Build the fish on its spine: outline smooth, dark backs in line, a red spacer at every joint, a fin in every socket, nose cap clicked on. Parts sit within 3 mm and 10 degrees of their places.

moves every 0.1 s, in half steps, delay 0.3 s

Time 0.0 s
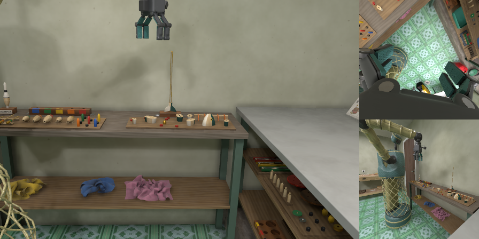C516 R476506537500600500565500424112e446427423

hold
R498500500 B500500498
B500500491
B500500483
B500500474
R500498498 B500500466
R500498498 B500500458
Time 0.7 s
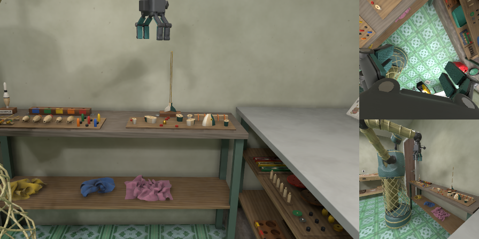C516 R476506536500600500564500424112e446427421

B500500451
R498498498 B500500445
B500500439
B500500433
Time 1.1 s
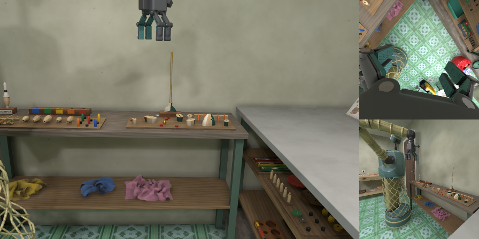C516 R478506513499600500555500416112e436427407

R498500500 B500500429
B500500425
R498498500 B500500422
B500500420
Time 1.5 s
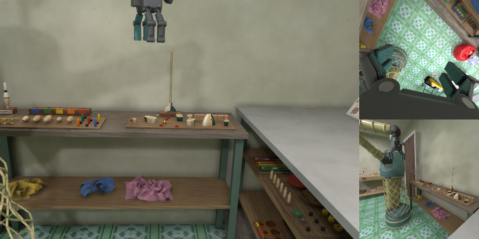C516 R477506478499600500538500407112e416428382

B500500420
B500500419
B500500420
B500500422
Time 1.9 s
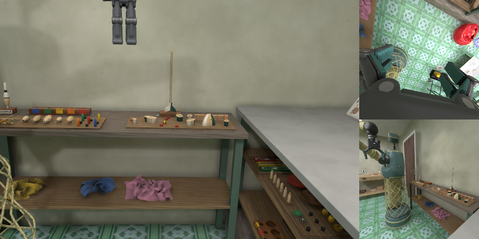C516 R465506435500600500514501401112e383428357

B500500424
B500500428
B500500432
B500500438
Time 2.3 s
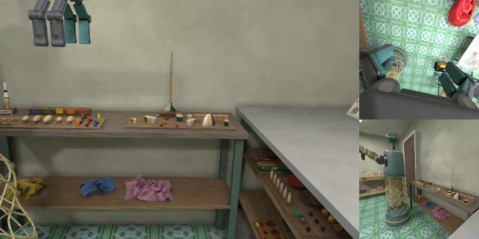C516 R443506396500600501490501401112e344428340

B500500444
B500500450
R502500504 B500500457
B500500465
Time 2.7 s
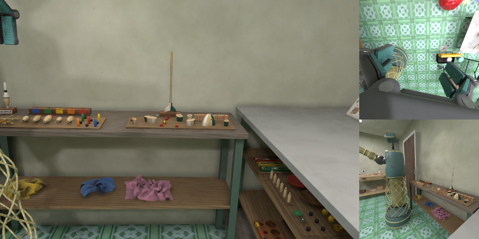C516 R418506368500600501470501405112e309428333

B500500473
R502498504 B500500481
B500500490
R504500503 B501500497
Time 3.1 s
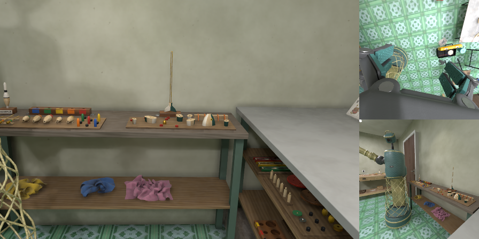C516 R400506354500600501458501409112e286428333

B506500500
R502500502 B515500500
B523500500
B530500501
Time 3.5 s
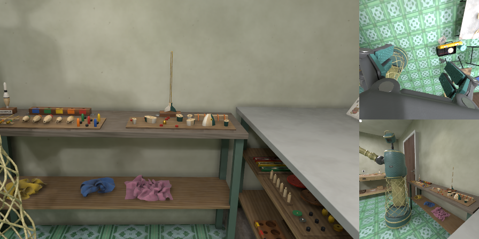C516 R397506352500600500456500410112e280427334

B537500501
B544500500
B550500500
B555500500
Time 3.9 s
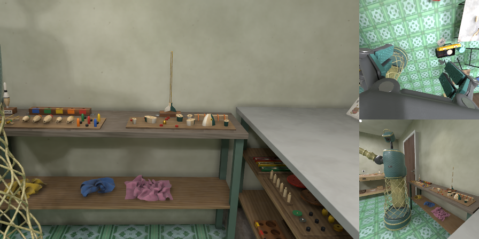C516 R407506347500600500456500410112e288427330

B560500500
B564500500
B567500500
B568500500
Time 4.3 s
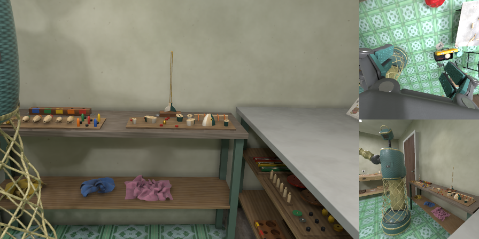C516 R427506337500600500456500410112e308427320

B568500500
B568500500
B567500500
B564500500
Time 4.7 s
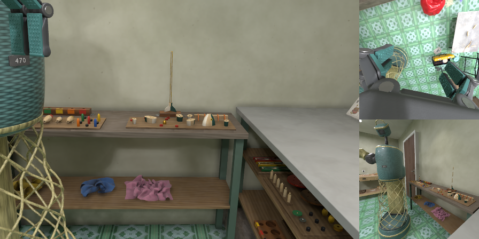C516 R454506324500600500456500410112e334427308

B561500500
B558500500
B552500500
B546500500
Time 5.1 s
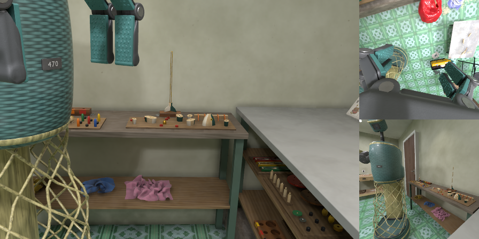C516 R481506311500600500456500410112e361427295

B540500500
B532500500
B525500500
B518500500
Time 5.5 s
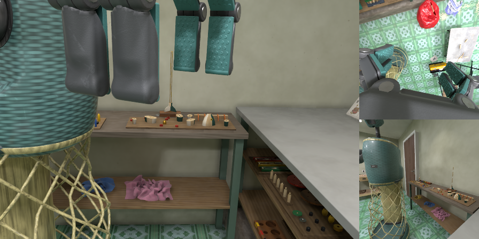C516 R500506301500600501456500410112e382427285

B509500500
B502500501
B500500505
B500500510
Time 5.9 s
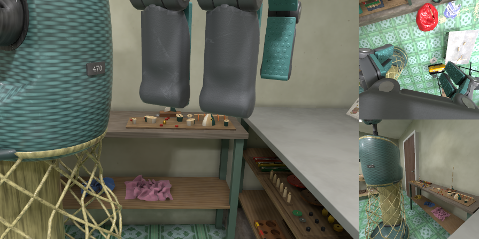C516 R509506297500600501456500410112e392427279

B499500515
B499500521
R500498502 B500500526
B500500530
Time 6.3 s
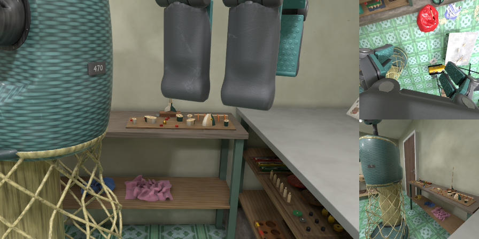C516 R512506299500600500458500409112e395427279

B500500536
R502500504 B500500541
B500500545
B500500549
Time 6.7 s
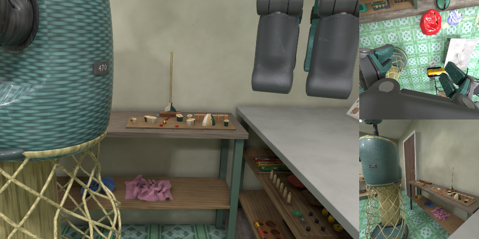C516 R525506309500600500466500406112e408427279

B500500554
R502500502 B500500558
B500500562
B500500565
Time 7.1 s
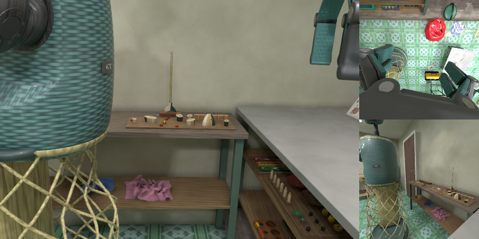C516 R541506324500600500477500403112e432427280

B500500569
R498498504 B500500572
B500500574
B500500576
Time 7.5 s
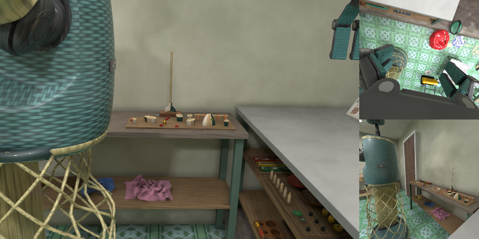C516 R566506356500600500499500400112e464427288

B500500578
R500500502 B500500580
B500500582
B500500583
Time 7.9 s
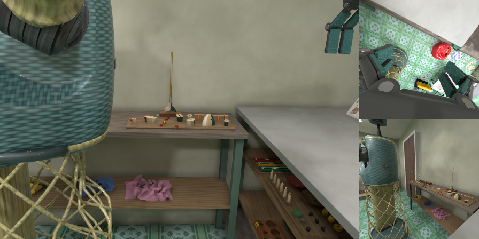C516 R583506395499600500522500402112e499427305

B500500584
R496498502 B500500585
B500500584
B500500584
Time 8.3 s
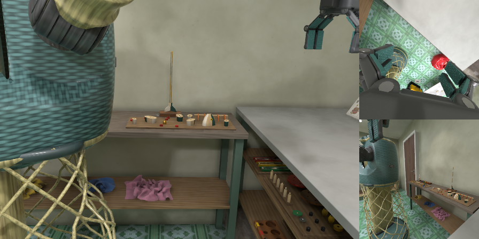C516 R591506440499600500546500411112e533427332

B500500584
B500500584
B500500582
R498498500 B500500581
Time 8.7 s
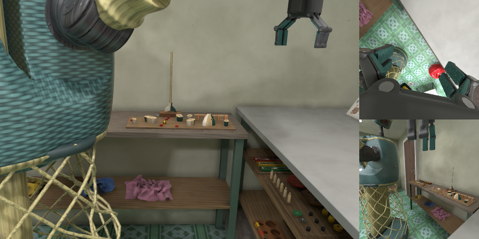C516 R589506482499600500565500424112e559427368

B500500579
B500500577
B500500574
B500500571
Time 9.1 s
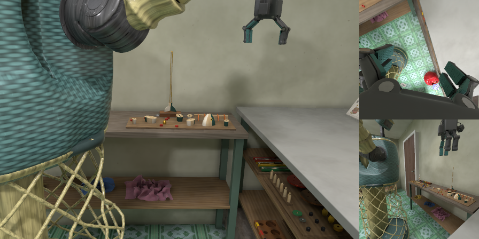C516 R572506532499600500584500445112e575427409

B500500569
B500500566
B500500562
R500500498 B500500558
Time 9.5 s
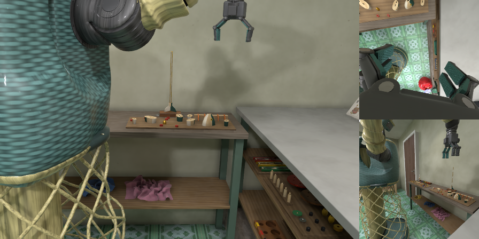C516 R550506566500600500594500465112e579427448

B500500554
R500498498 B500500550
B500500545
B500500541
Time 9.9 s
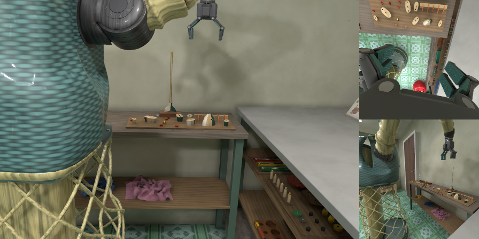C516 R525506591500600499599500484112e577427481

B500500536
B500500531
B500500526
R500500498 B500500521
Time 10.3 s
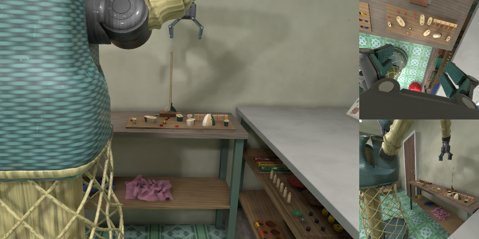C516 R505506605500600500600500497112e571427505

B500500516
R502498498 B500500511
R502498498
hold
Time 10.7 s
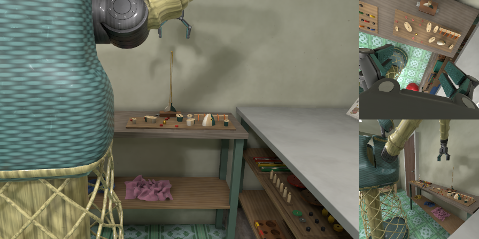C516 R493506612500600500600500505112e566427518

hold
hold
hold
hold
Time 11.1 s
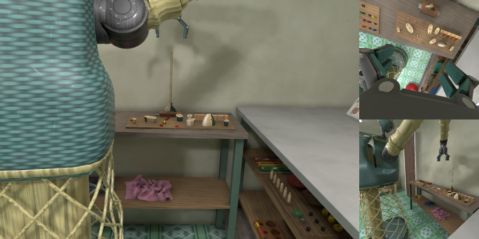C516 R491506613500600500600500506112e565427521

R498502498
R494506497498496502500
R489510495499492506500e500500498
R485516492499488510500e500496496
R480522488497486512500e500498498
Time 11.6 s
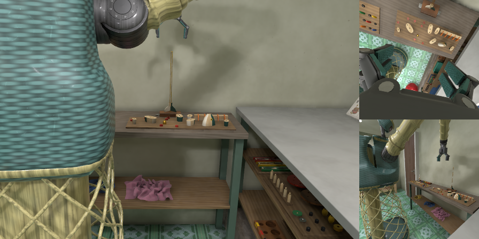C516 R491506613500600499600501506112e565427520

R476528487498484514500e500498500
R474532485498480518500e500500498
R472532483499478522500e502500496
R468534482501478524500e502500496
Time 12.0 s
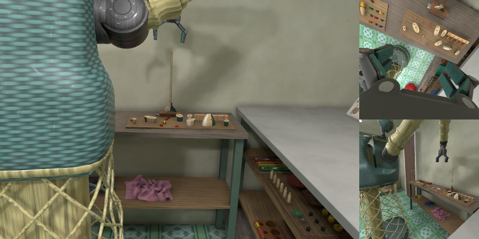C516 R488511611492600497598509516112e565427520

R466536482503478526500e502498496
R466538482505478528500e502500496
R468538482507478527500e501500494
R470536484510480529500e501500494
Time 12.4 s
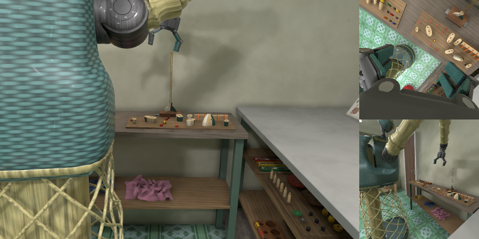C516 R481518607476597495592525532112e565426519

R472534487514484529500e503498494
R477534491517486526500e505498491
R481534492519488526500e503498492
R487534495523492523500e503498490
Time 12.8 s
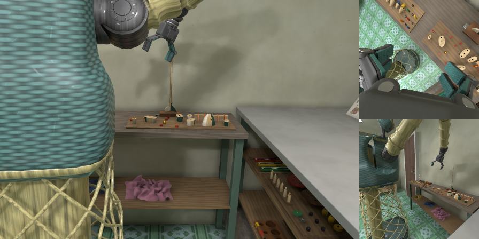C516 R474527604456590495578541548112e564426519

R494534499524496517500e503498492
R502534502526498513500e501498492
R508534503528500511500e501496492
R517534504527504505500e501496492
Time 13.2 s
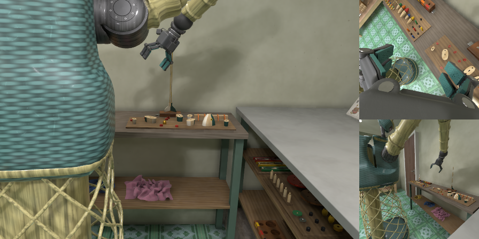C516 R471535602441581505566545560112e565425517

R525536503524506499500e501496492
R531536502524506495500e499496492
R534536502523506493500e499494492
R538536499521508489500e499494494
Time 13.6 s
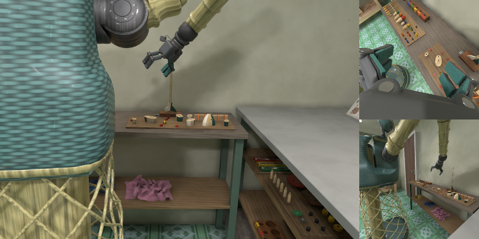C516 R474542603436574521564536568112e565425516

R542536497516508486500e499494494
R541534493514506484500e498494496
R539530491512506484500e498494496
R537526491508506485500e498494496
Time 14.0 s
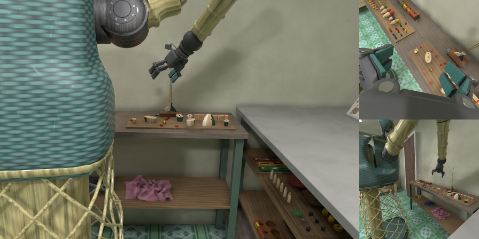C516 R482551604442573536569521569112e566424514

R533524490506504487500e498494498
R527520491505504489500
R523516493503504490500
R515510494503502492500
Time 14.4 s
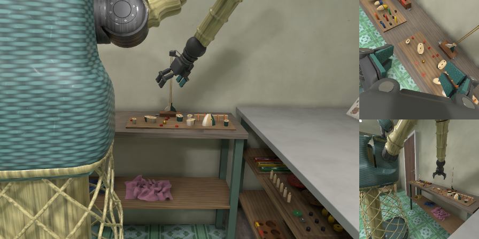C516 R491557602452576544574507567112e566424512

R507504495
hold
R500500500500500498500
hold
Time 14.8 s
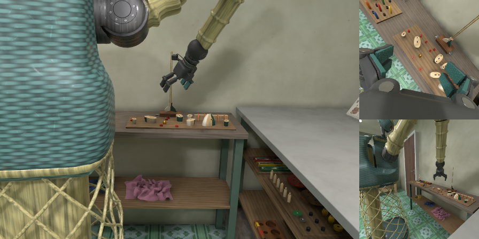C516 R495561600458577547575501566112e566424512

hold
hold
hold
hold
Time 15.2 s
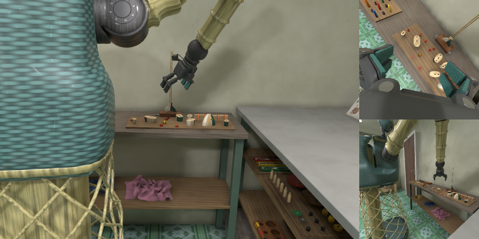C516 R496561600459578547575500566112e566423512

hold
R496498498
hold
hold
R499516506500500500487
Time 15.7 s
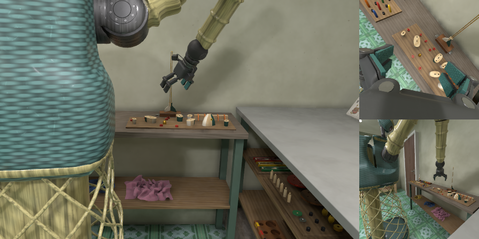C516 R496561600459578547575500566112e566423512

R499534512500500500465
R500550518
R499560522500500500460
R497562523
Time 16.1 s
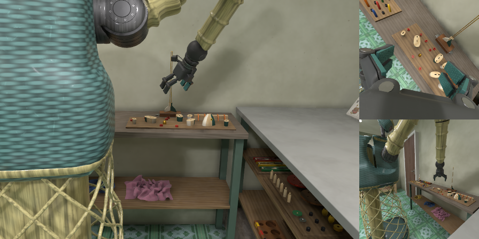C516 R495563601459578547575500566104e566424513

R499562522500502500470
R498560520
R498556520502500500483
R500542516
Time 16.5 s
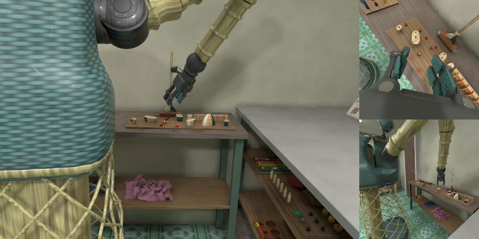C516 R495576606459578547575500566051e569436522

R499528508
R498512504
hold
hold
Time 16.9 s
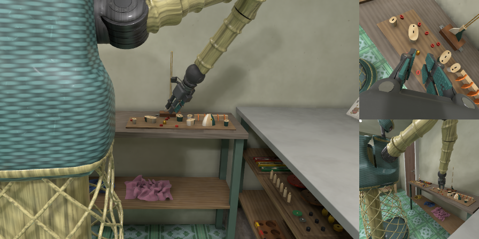C516 R495587610459578547575500566026e571448528

R508510501498502500500
R517522506
R519534506
R515540504500500502500
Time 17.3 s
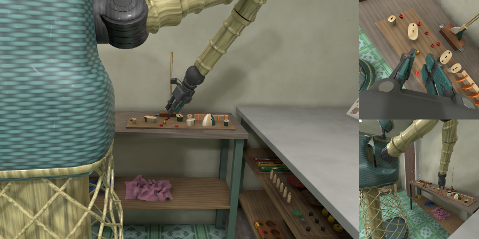C516 R495588610459578548575500566026e572450529

R506544501
R502544500
R498534498
R498522500
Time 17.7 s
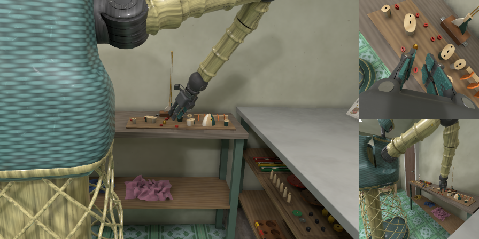C516 R499597612458578547576501565026e574457529

R500510500
hold
hold
R498498500500500500474
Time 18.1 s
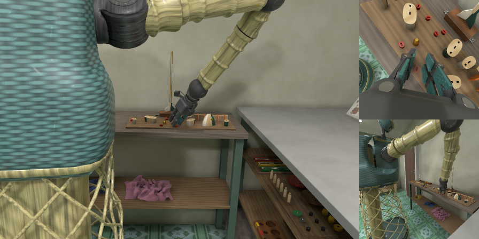C516 R499603612458578547576501565026e575465531

hold
hold
hold
hold
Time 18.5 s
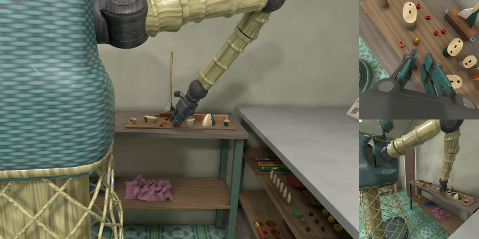C516 R499604612458578547576501565013e576465530

hold
R498480500
R498456502
R495436511500492498500
R491420525500484498500
R488412536498478500500
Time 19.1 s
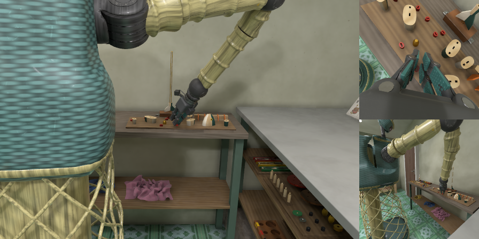C516 R499601612458577547576501565012e575464530

R489410542498474500500e459420513
R489410544500472500500e457426513
R489410544500472500500
R489408544500472500500
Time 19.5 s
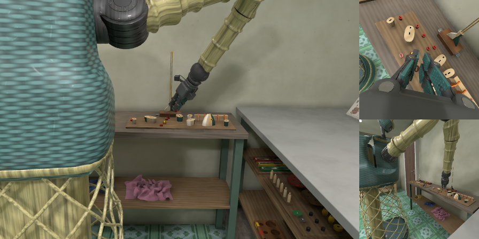C516 R497583618453578541567501574012e570448531

R487410544500472500500
R489410544500474500500
R489410544500474500500
R489410542500472500500
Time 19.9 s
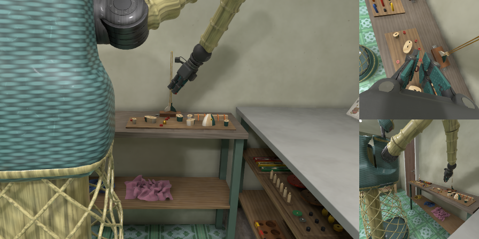C516 R495563627445578530550501587012e561433533

R489410542500472502500
R489410544500474502500e472478518
R489412544500474500500
R487412542500474500500
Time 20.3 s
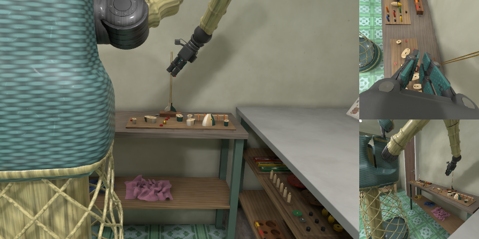C516 R493543637440578518530501595012e554425535

R487414540500474500500
R490422535500476502500
R492436531500480502500
R493454523500486500500
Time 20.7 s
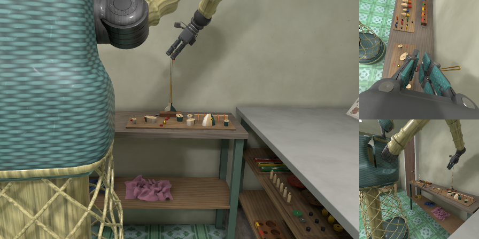C516 R491523646437578506511501599012e548420539

R495472513500492500500
R495484505
R498494502
hold
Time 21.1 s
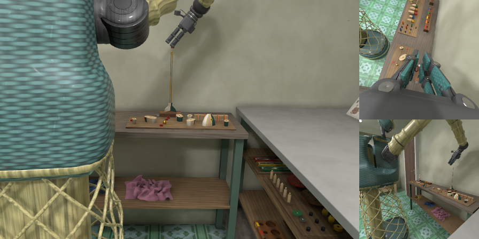C516 R490511652437577497497501600012e543419544

hold
hold
hold
R498502516
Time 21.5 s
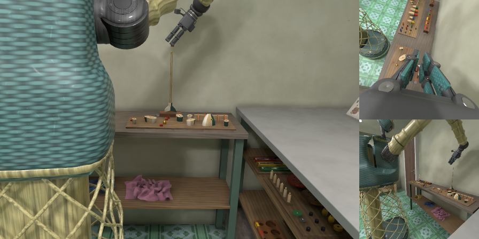C516 R490510653436577497496501600012e542419545

R497504539
R495508557500498500500
R494510563
R494508551502500500500
R496504533
